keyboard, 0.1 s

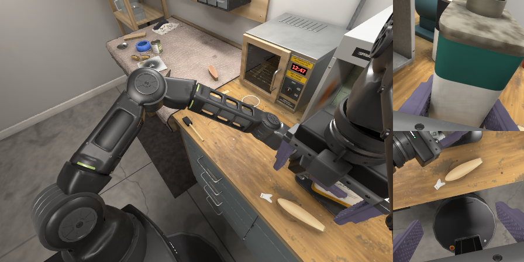R 162 332 117, 0 100 0, 57 0 -82, 110. L 344 517 191, 75 42 -51, -56 0 -83, 60. Camera 599, -10 78 62, 99 12 0

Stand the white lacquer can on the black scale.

L> x10
